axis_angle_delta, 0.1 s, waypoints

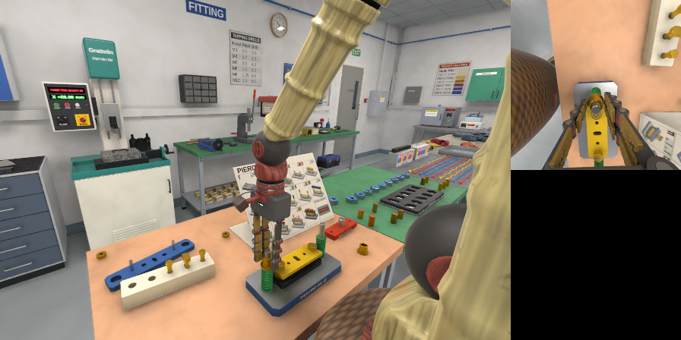R 361 71 121, 0 0 -100, 99 15 0, 36. Base. Camera -44 337 496, 83 -47 -29, -49 -87 1

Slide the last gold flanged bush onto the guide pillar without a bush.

position: -0.1 -0.5 3.2; rotation: -0.75 -0.66 -0.04 0.6
base: 0.1 0.0 0.0
